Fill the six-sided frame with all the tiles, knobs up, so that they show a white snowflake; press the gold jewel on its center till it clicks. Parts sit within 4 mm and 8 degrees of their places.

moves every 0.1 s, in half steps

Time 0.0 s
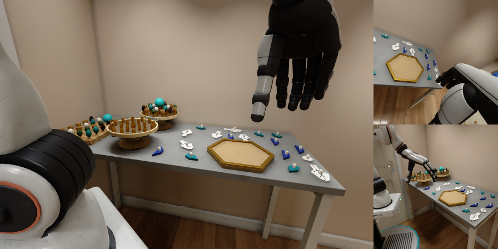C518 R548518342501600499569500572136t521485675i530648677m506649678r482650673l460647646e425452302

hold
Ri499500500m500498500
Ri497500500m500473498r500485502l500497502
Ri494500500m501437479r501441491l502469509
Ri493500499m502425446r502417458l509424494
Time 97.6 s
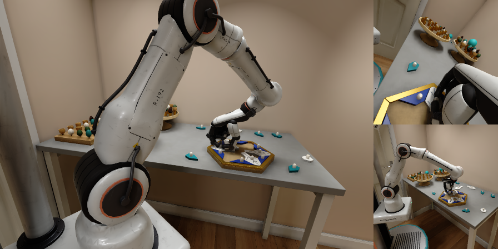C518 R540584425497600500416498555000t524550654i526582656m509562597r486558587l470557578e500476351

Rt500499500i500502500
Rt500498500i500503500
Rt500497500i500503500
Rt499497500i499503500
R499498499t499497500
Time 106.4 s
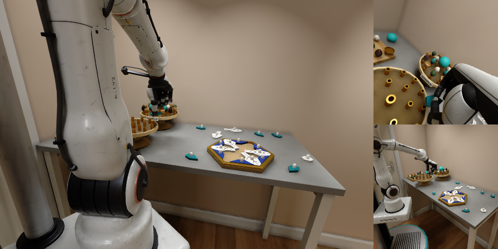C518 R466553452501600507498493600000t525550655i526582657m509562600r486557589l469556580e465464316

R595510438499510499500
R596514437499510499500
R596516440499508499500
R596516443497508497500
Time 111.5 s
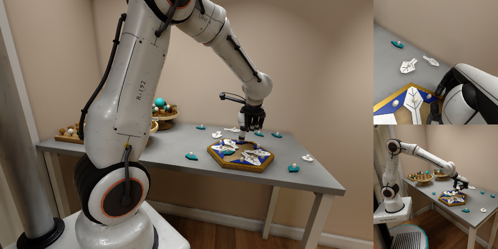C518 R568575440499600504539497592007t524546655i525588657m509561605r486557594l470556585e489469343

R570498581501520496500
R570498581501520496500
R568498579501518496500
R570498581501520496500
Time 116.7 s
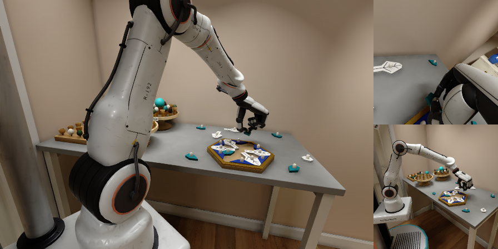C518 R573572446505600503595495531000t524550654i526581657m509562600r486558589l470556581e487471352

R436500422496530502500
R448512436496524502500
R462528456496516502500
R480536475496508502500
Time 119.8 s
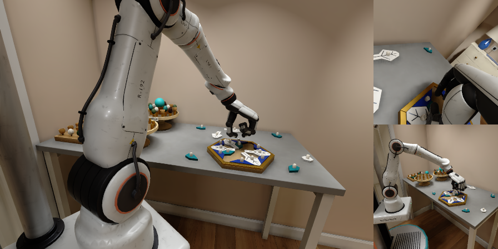C518 R564576442502600500598498518007t524546655i525588657m509561602r486558592l469556583e481469348

R515490589500494500500m500500503r500499502
R516496596501492499500l501500501
R518498600501492499500i500499499
R518498597501492499500m500501501
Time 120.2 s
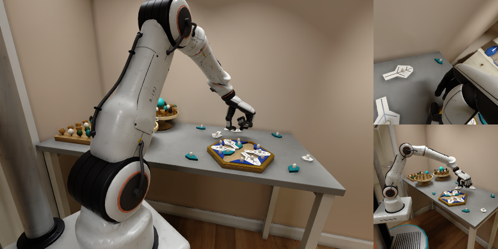C518 R567575463502600499597498523007t524546655i525587657m509561605r486557593l470556584e487476362

R518498597503492497500
R516498599503492497500
R516500599503492497500
R518502592504494498500
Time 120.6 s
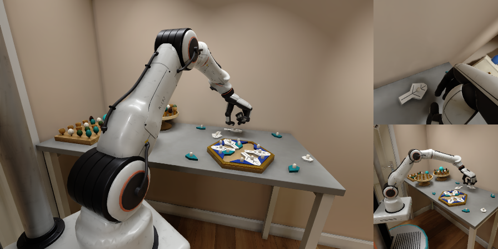C518 R571576484503600499596498528007t524546655i525587656m509562605r486557593l470556584e493488377

R514512575504494498500
R511522555
R506524531
R505518513503498497500
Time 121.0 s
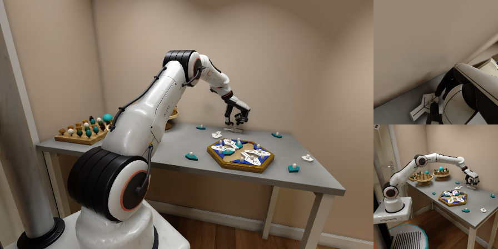C518 R572581495503600500595497530007t524546655i525587656m509562605r486557593l470556584e496500387

R501508501
hold
R500498497503500500500
hold
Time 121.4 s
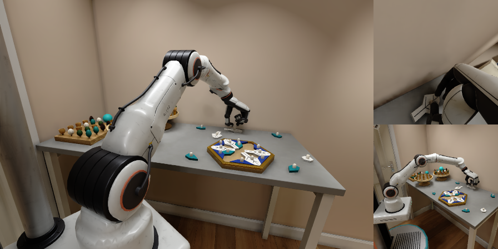C518 R573581495504600501595496531007t524546655i525587656m509562605r486557593l470556584e496500387

hold
R501504499
R501512499
R500520497
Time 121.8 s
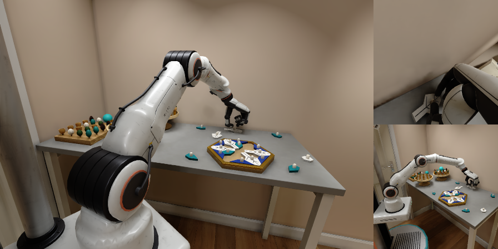C518 R573583496504600501595496531007t524546655i525587656m509562605r486557593l470556584e497500387

R500524497t500503500i500497500
R500518497t500505500i500495500
R500512497i501495500
Rt500503500i501495500
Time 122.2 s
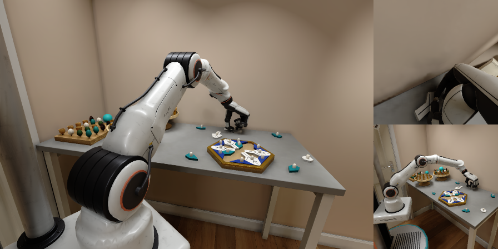C518 R573587496504600501595496531001t524550655i526583657m509562605r486557593l470556584e497501388

R500500497t500503500i501495500
Rt500499499i500499499
Rt501500499i500499499m500500497r500501497l500500498
Rt500503499i500497499m500499495r500500496l500500496
Rm500500495r500500496
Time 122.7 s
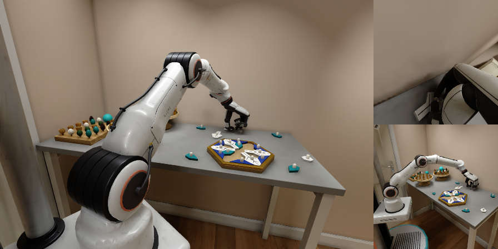C518 R573587495504600501595496531000t525550654i526581656m509562602r486557591l470556582e497501388

Rm500500496r500501496l500501497
Rt500502499i500498499m500501497
R500498497l501501498
R500490497m500500498
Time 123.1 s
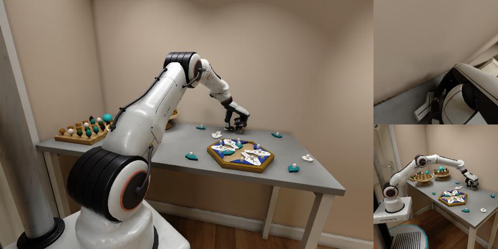C518 R573587495504600501595496531000t524551655i526581656m509562598r486558587l469557579e497501388

R500478497
R500458494
R500444489500496500500
R499438469500484500500
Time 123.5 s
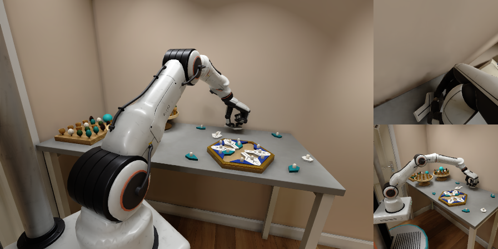C518 R573580495504600501595496532000t524550655i526581657m509562597r486558587l470557578e496498386

R500446448500474500500
R501462432500468500500
R503482425501464501500
R501494424501464501500
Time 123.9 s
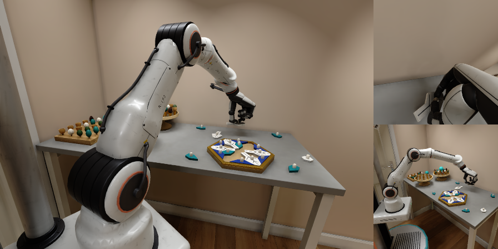C518 R573572482504600502585496553000t524550655i526581657m509562597r486558587l470557578e494484371

R501498424501464501500
R498498426500464503500
R501498426500466503500
R501498432500468503500
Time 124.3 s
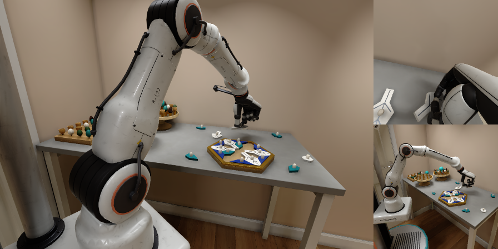C518 R573572466503600503568496573000t524550655i526581657m509562597r486558587l470557578e493476358

R501500435500468503500
R500498436501468501500
R500498436501468501500
R500498436500468503500
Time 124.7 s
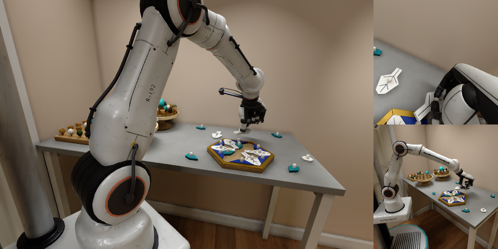C518 R573572452503600504548495587000t524550655i526581657m509562597r486558587l470557578e492472349

R501502432500466503500
R501506432500466503500
R499516441500470503500
R498526456500478503500
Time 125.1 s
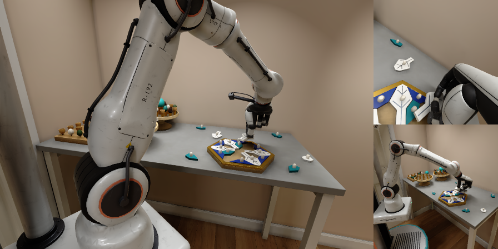C518 R574574438502600504526495596000t524550655i526581657m509562597r486558587l470557578e493471344

R498530476500488503500
R500524492
R499512499
R499502499499500501500
